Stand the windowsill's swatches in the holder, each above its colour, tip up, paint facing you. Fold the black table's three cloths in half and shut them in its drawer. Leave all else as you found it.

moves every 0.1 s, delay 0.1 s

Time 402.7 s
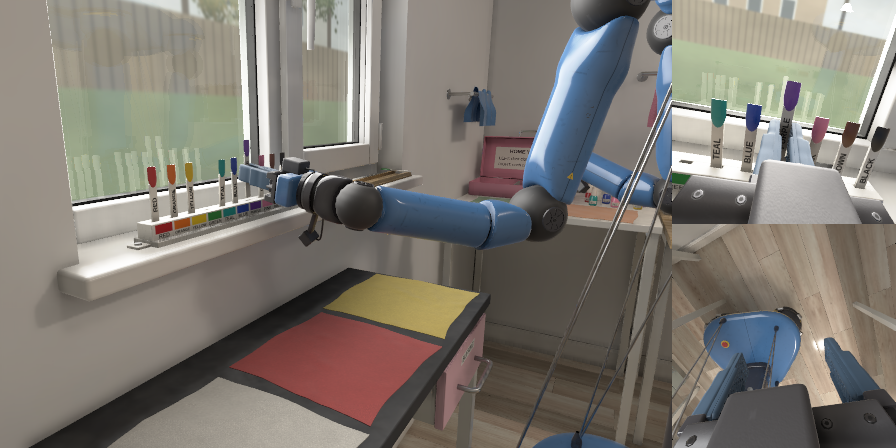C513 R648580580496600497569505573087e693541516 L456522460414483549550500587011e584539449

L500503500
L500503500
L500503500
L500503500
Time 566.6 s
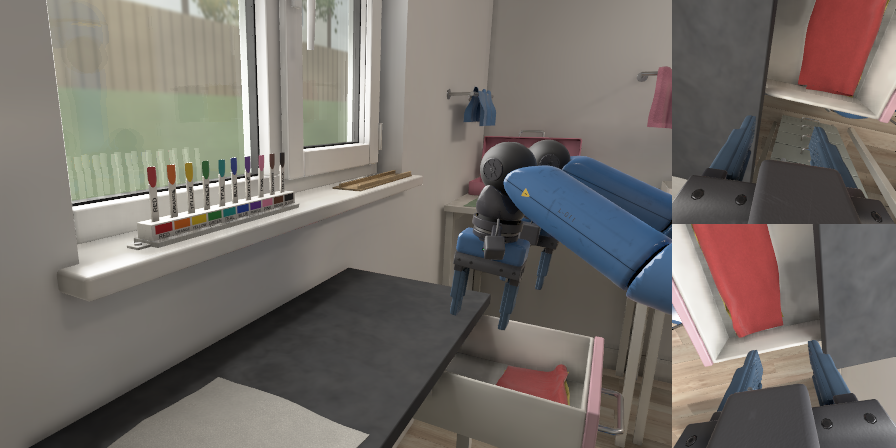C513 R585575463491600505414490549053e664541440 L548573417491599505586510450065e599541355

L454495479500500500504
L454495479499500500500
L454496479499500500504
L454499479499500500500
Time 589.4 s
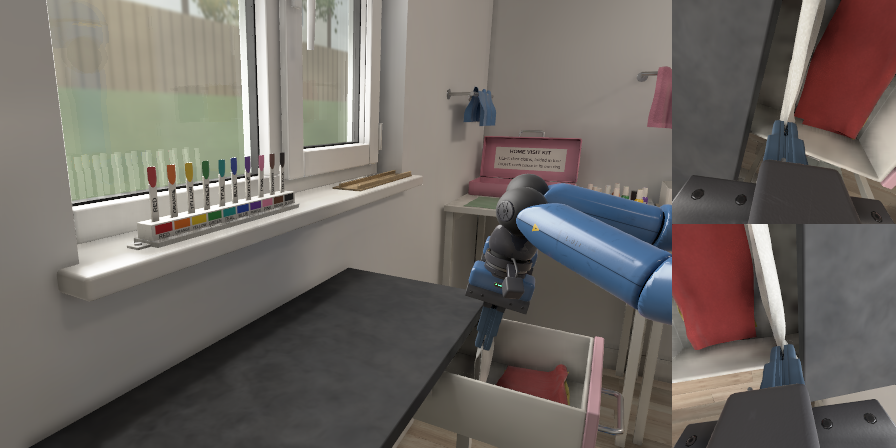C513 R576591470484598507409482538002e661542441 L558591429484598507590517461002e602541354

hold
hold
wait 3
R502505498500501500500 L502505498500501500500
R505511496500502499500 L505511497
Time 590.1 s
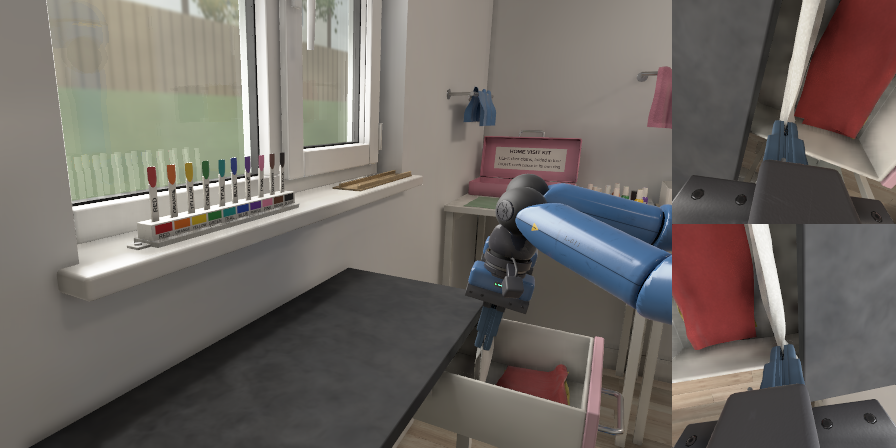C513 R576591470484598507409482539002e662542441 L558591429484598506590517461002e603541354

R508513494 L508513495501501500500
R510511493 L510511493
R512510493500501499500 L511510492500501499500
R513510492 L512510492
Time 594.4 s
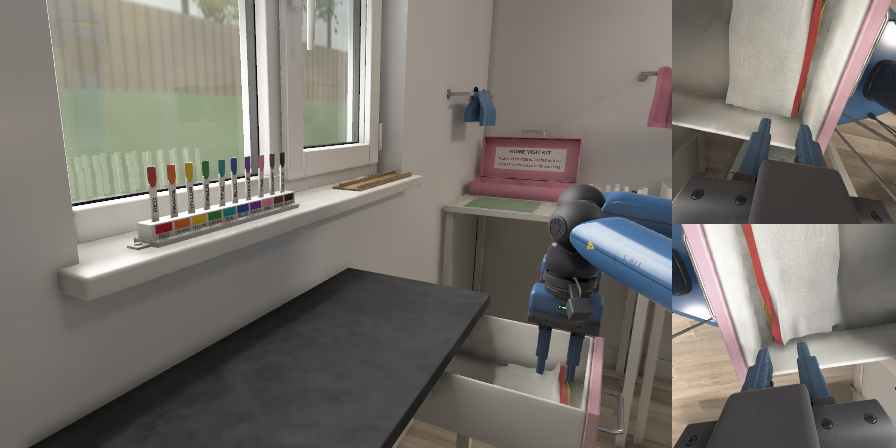C513 R603590453497600501412497548030e683538437 L581590413497600501588503452030e609541337

R502473498500502500500 L499473499500502500500
R501481499 L499481500
R501488500500501500500 L500488499
hold
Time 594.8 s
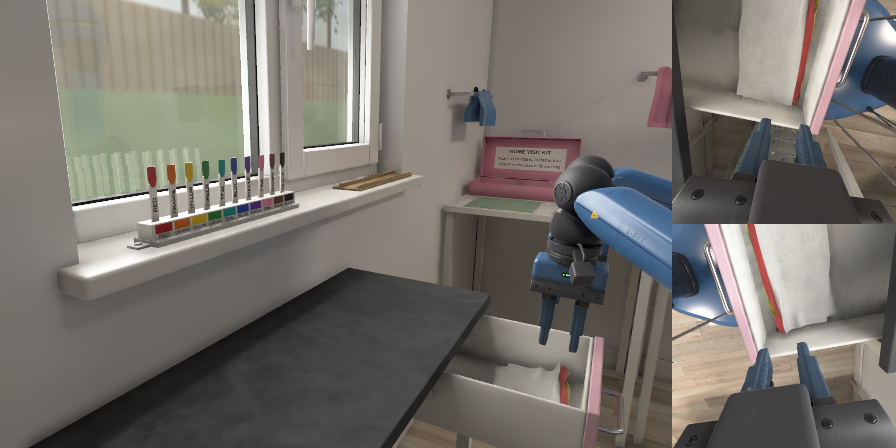C513 R604581452497600501413497550030e683538437 L581581413497600502587503451030e609541338

R500499500 L500499500
hold
hold
R503502494501500500496 L496498496500500501503
R507504488501500501488 L492495491501500501508
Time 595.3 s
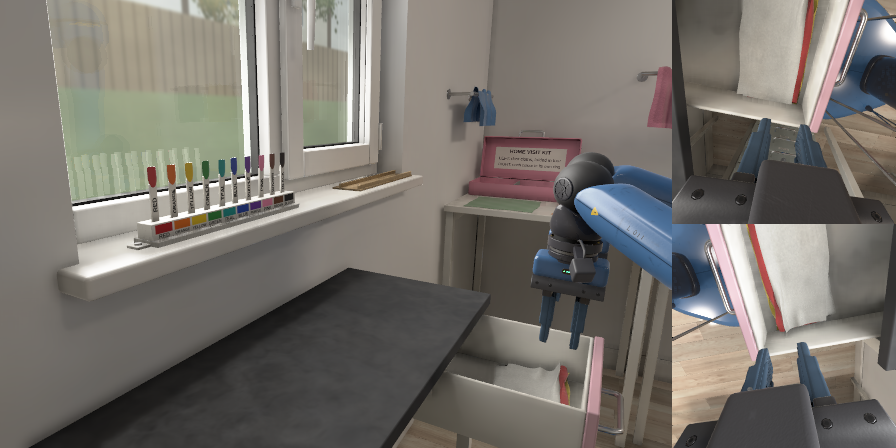C513 R604581451497600502413497550030e683538438 L580580412496600501587504451030e609541338

R511506481 L487493486501500501500
R514508475500500501478 L483491482501500502515
R518510469501500501500 L479489477501500503500
R520512466501500502494 L476488474502501503507
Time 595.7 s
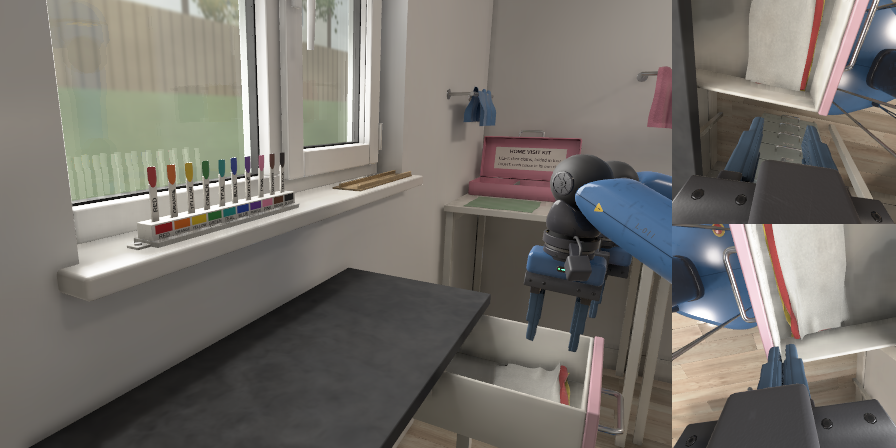C513 R611584441496600503414495550006e692535444 L573576404494600503587507450045e613540334

R516514471 L477489476502500503500
R511517478 L479489478501500504505
R506519486 L480490480501500504500
R502521492500499500500 L481491481501500504506
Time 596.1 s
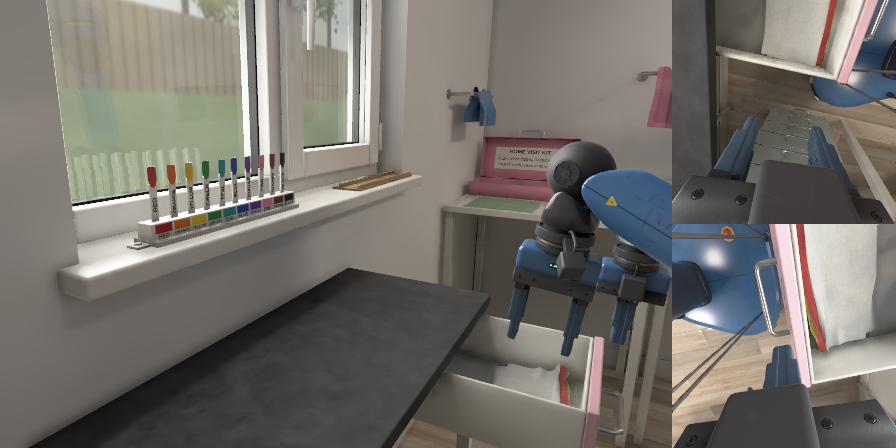C513 R616592431494600504414493550000e695533454 L564571394489599506586513450057e619539332

R500522495 L482491481502500504500
R499522497 L482490481502500503505
R499522497 L483491482501500503500
R499521497 L484492484501500504500
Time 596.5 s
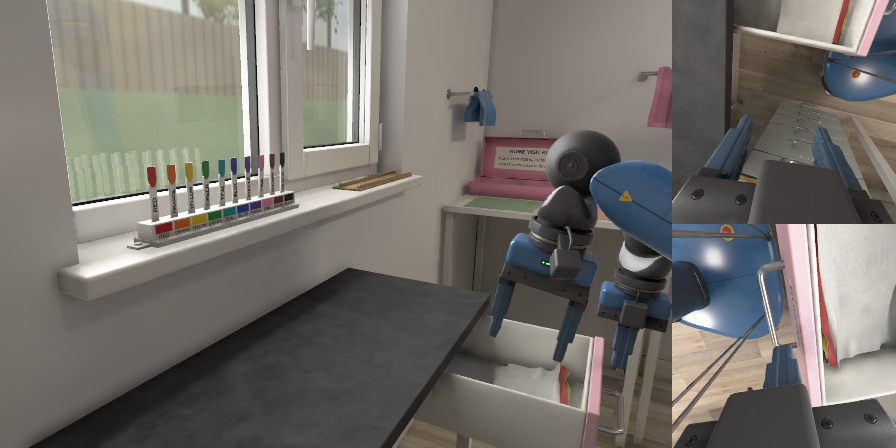C513 R616602429494600504413493549000e693534455 L556567386485598509585518451068e623539334

R499516498 L488494488501500503500
R499510499 L492495492
R500505499 L496497496
L499499499500500501503
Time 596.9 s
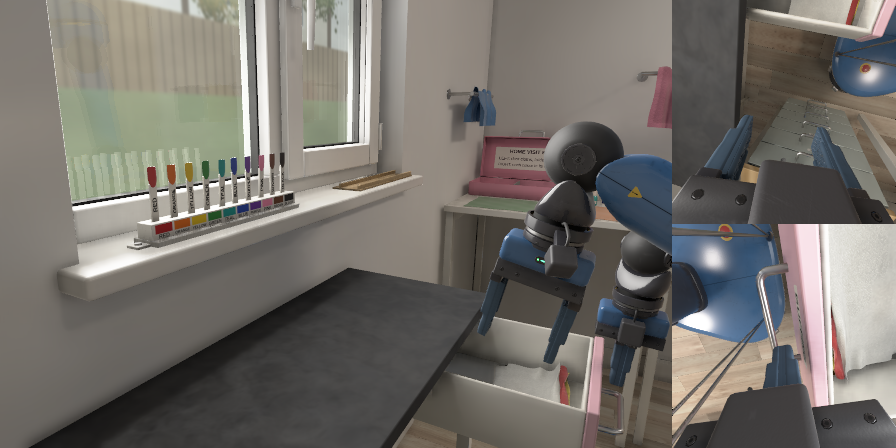C513 R615607428494600504413493549000e692534455 L552565382482598510585521451068e624539336

L500500500
hold
hold
hold
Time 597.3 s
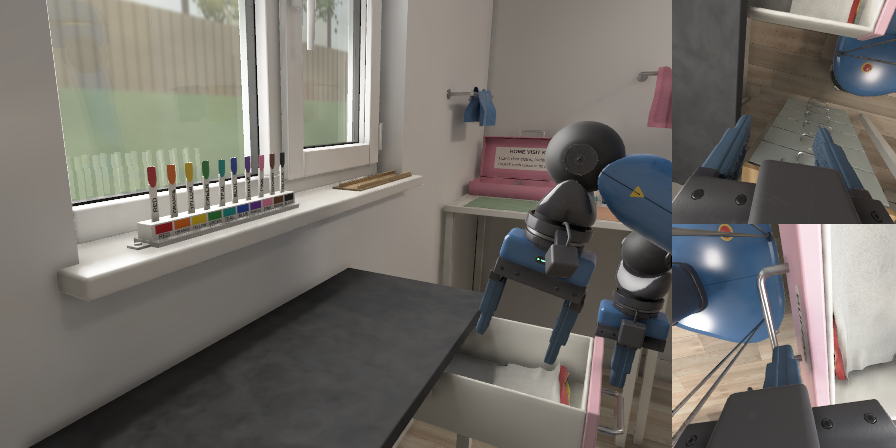C513 R616607428494600504413493549000e692534455 L552565382481598510584521451071e625539336

hold
R496500503500501501500
R493500505
R492500505
R493500504
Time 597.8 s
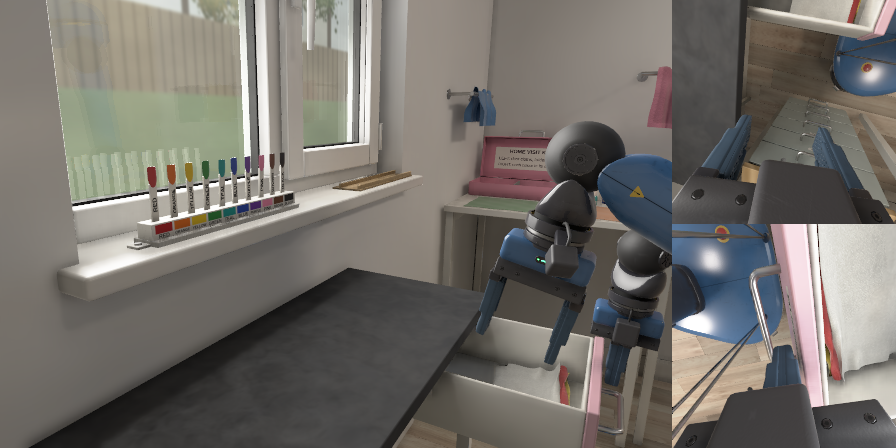C513 R613607430493600504414492550000e692535453 L552565382481598510584521451071e625539336

R492500504500500501500
R491500505
R487500507501500502500
R485500509502500503500
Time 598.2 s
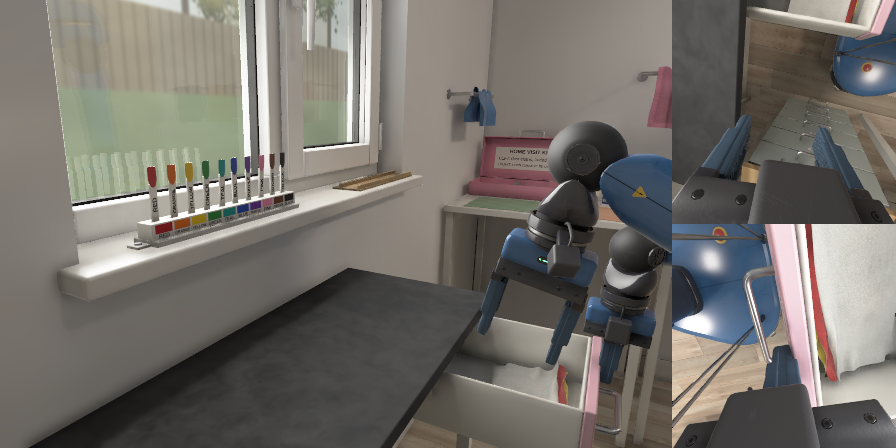C513 R611607431493600504414492550000e690535451 L552565381481598511584522451071e625539335

R482500510502500503500
R480500512502500504500
R477500513503500504500
R475500514503500504500
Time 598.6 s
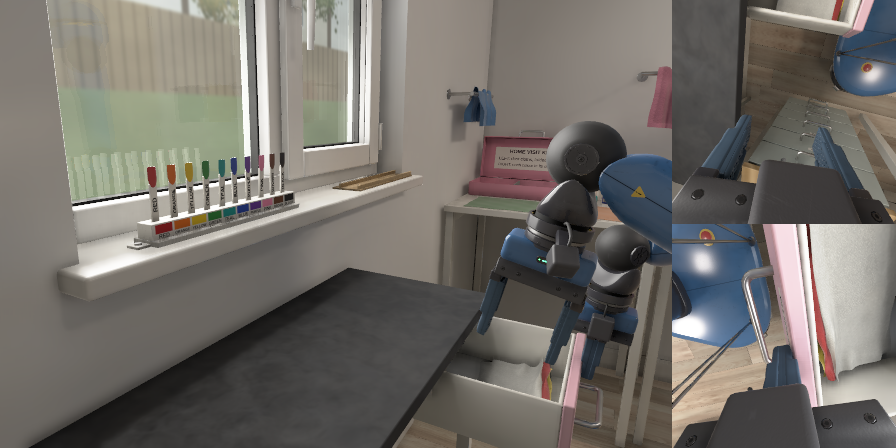C513 R604607435490599506414488549000e687537447 L552565381481598510584522451071e625539336

R473500515503500504500
R473500515503500505500
R473500515502500505500
R473500515502500504500
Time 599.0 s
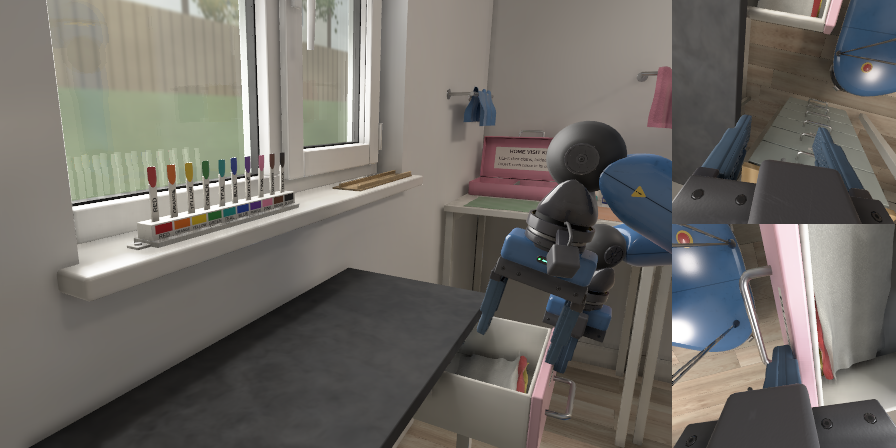C513 R594607441485599508415483549000e681539444 L552565382481598510584522451071e625539336

R474499514502500504500
R475499514503500505500
R475499513503500505500
R476499513502500504500
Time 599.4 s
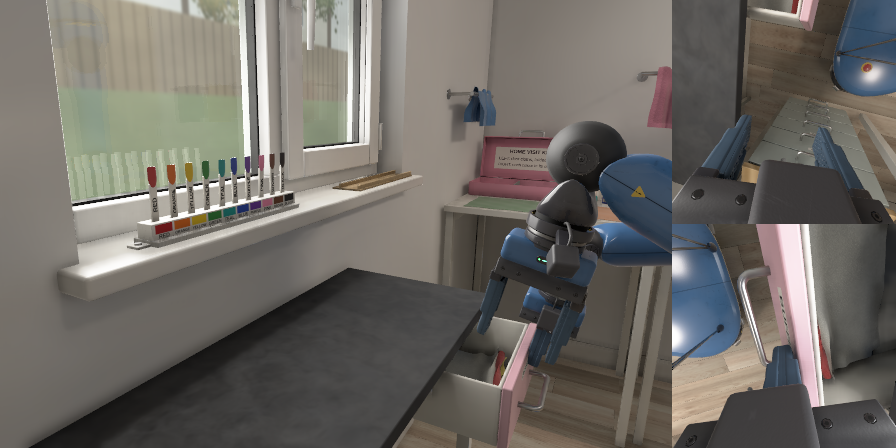C513 R585607446481598511415478549000e675540442 L552565382481598510584522451071e625539336

R477499512502500504500
R477499512502500504500
R477499512502500504500
R477499512502500504500
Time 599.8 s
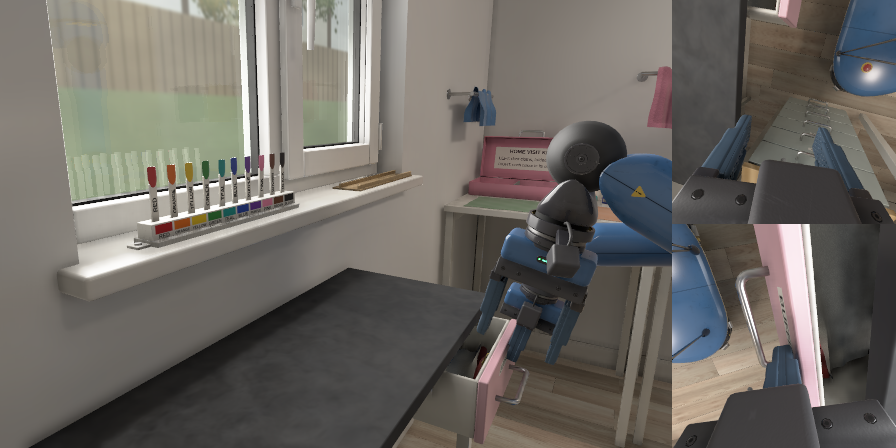C513 R577607451478597513416475548000e669541442 L552565382481598510584522451071e625539336

R479499511502500504500
R481499510502500504500
R484498508
R487498506501500503500
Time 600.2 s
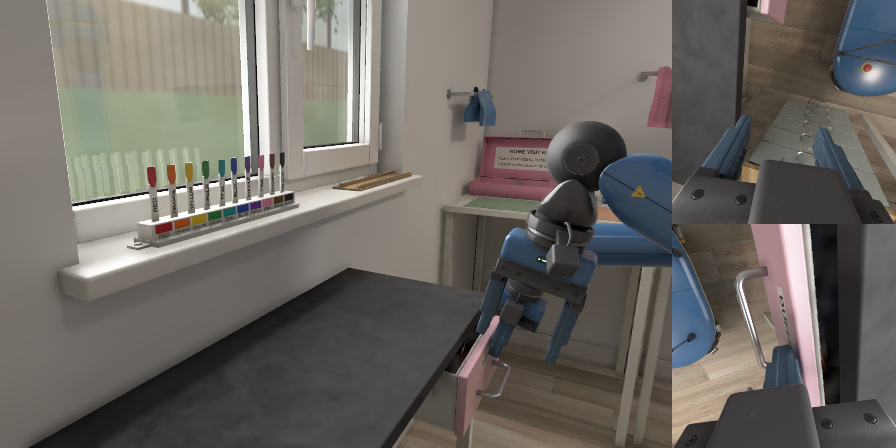C513 R571608454475596514417472548000e665541441 L552565382481598510584522451071e625539336

R490498504
R493498503501500502500
R494498502
hold
hold
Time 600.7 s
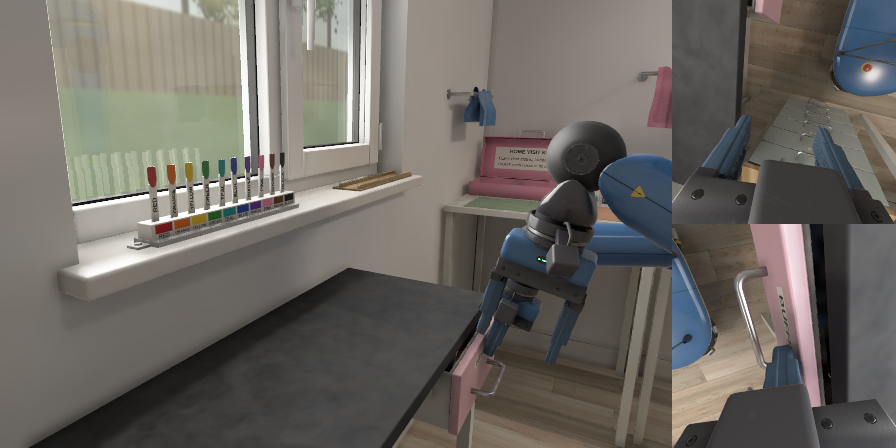C513 R570608455475596514417471548000e664542441 L552565382481598510584522451071e625539336

R493498502
R492498503
R492498503
R492498503
R491498503
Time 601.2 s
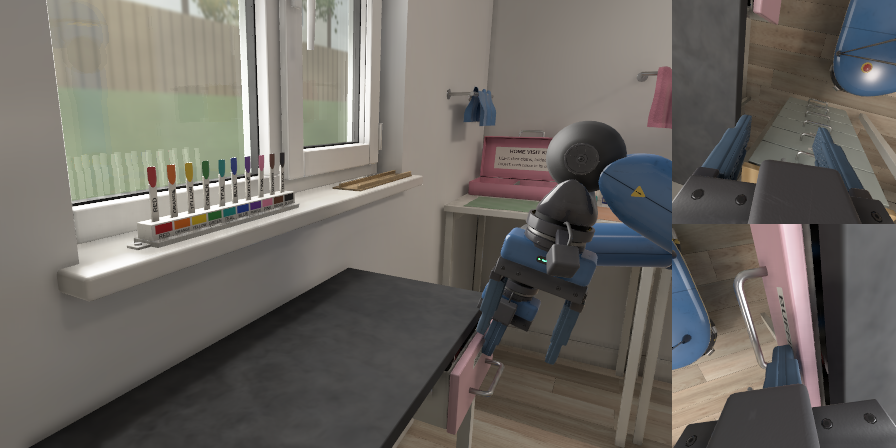C513 R569608455475596514417471548000e663542442 L552565382481598510584522451071e625539336

R491498504
R491498503
R491498503
R491498503
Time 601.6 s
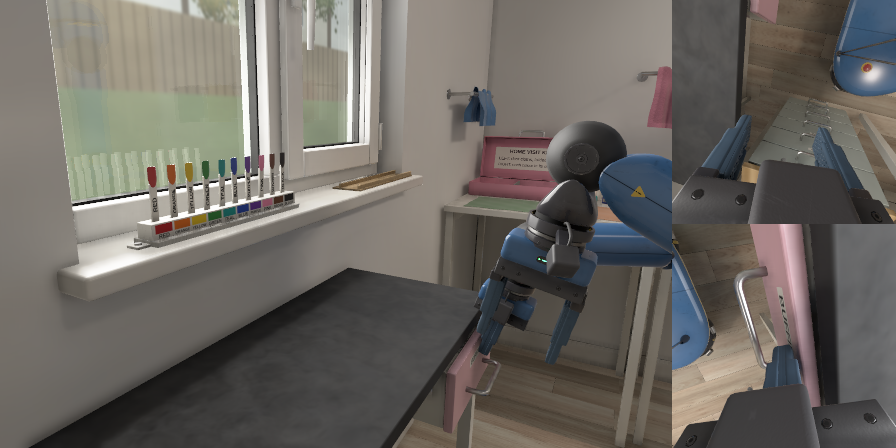C513 R568608456475596514417471548000e661542442 L552565382481598510584522451071e625539336

R491498503
R491498503
R492498503
R492498503
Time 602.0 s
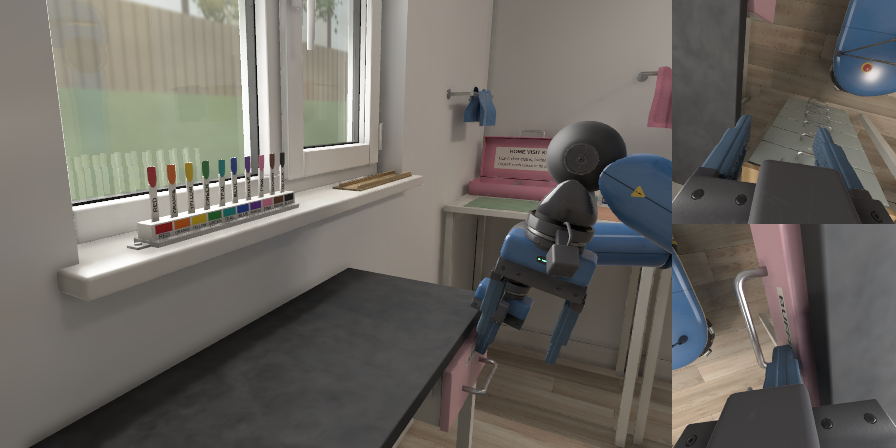C513 R566608457475596514417471548000e660542442 L552565382481598510584522451071e625539336

R491498503
R491498503
R491498503
R491498503
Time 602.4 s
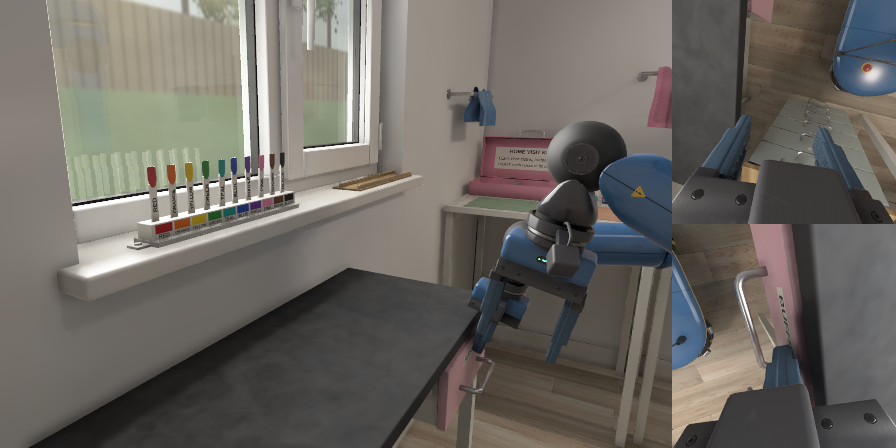C513 R565608458475596515417471548000e659542442 L552565382481598510584522451071e625539336

R491498503
R491498503
R490498504
R489498505
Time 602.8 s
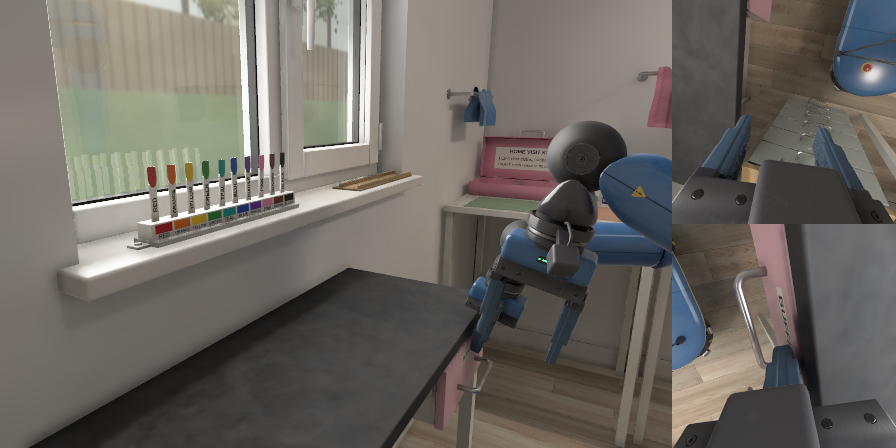C513 R565608458475596514417471548000e657542442 L552565381481598510584522451071e625539336

R499501501500500500500
R498500500501500502500
R497500500501500502500
hold
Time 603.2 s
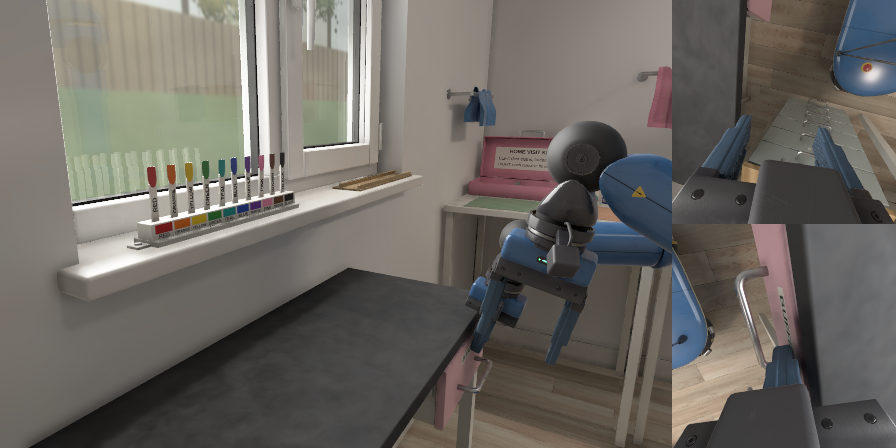C513 R565608458475596514417471548000e658542442 L552565382481598510584521451071e625539336

hold
hold
R501494498501500502500
R507488495501500503510
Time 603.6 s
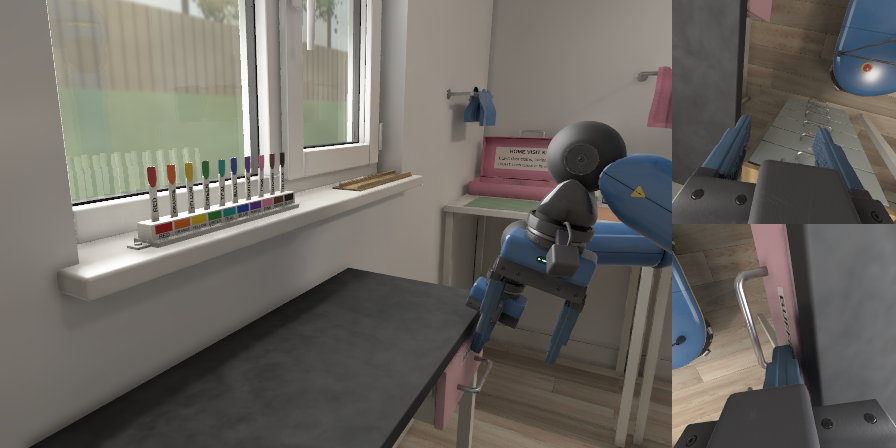C513 R565607458475596515417471548000e659542442 L552565382481598510584522451071e625539336

R516484492500500501507
R522481491500499500514
R523477494
R524474497500500499532 L500500500500500500505
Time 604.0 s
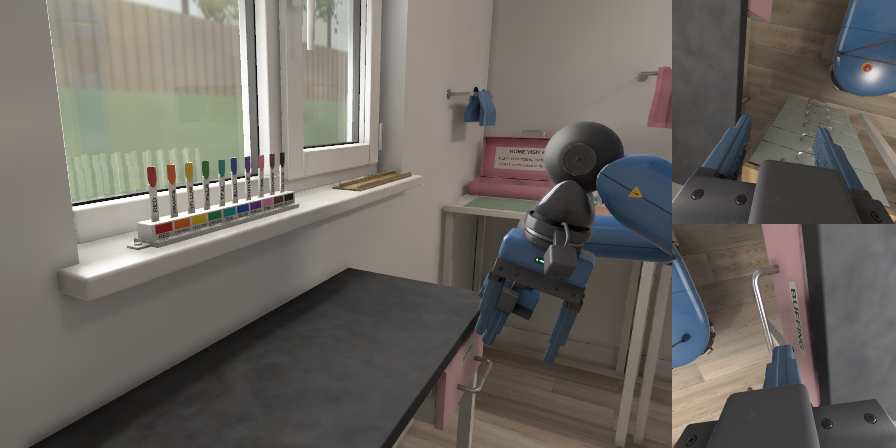C513 R572599455473595515417469547000e669541441 L552565382481598510584521451071e625539336

R527469501499500498500 L500500500
R530465504498500497530 L500500500500500500509
R531463506498500496500
R531463508498500496527 L500499500500500500516
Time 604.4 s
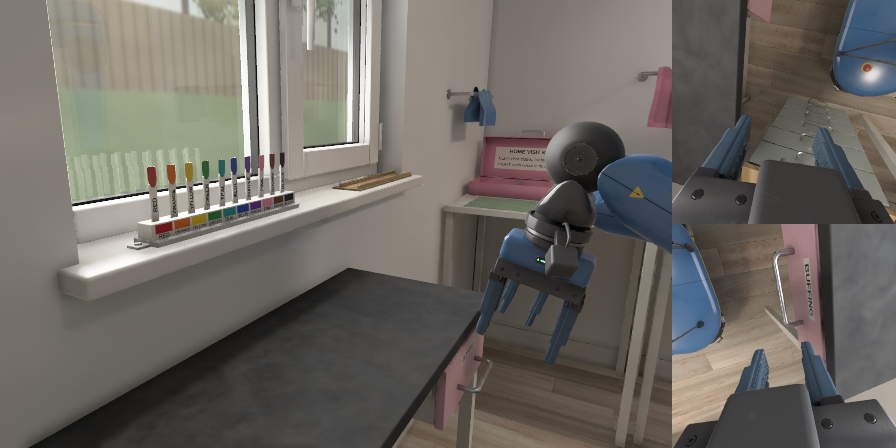C513 R585585456476596513416473548051e678539440 L552565382481598510584521451071e625539336

R529467512
R525471515499500498523 L500500500500500500521
R520476515
R517480513500500499507
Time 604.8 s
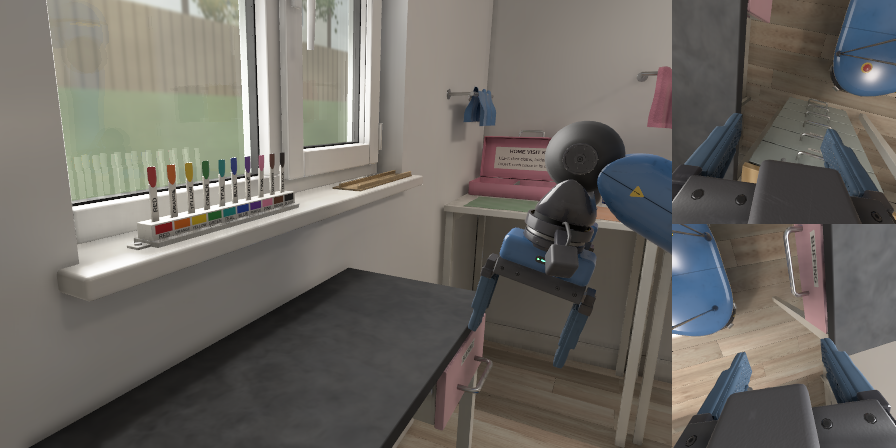C513 R597571461479597511416476548088e683538435 L552565382481598510584521451092e625539336

R512486510
R508491507
R504495503
hold
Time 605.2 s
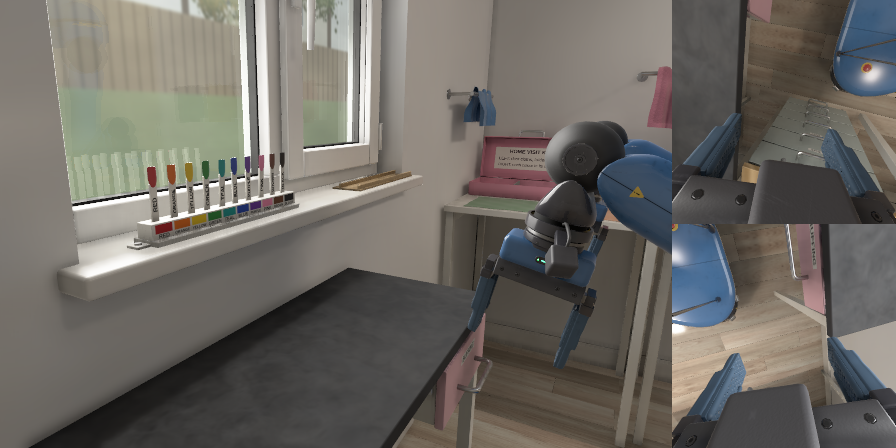C513 R601565465479597511415477548094e683538433 L552565382481598510584521451092e625539336

hold
hold
hold
hold
